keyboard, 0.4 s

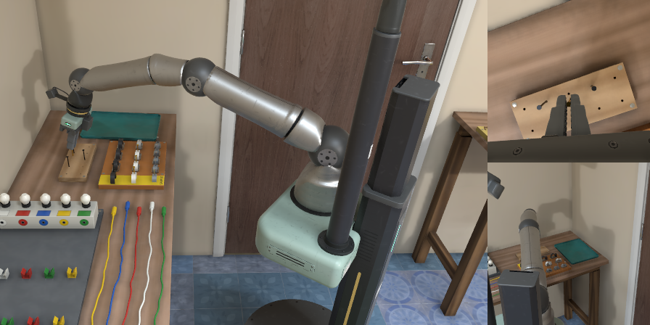R -465 792 1293, -26 97 4, 15 0 99, 5. Base. Camera 866, 4 53 85, 100 -8 0

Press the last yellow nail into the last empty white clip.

> d68 r15 w43 k1 q5 x5
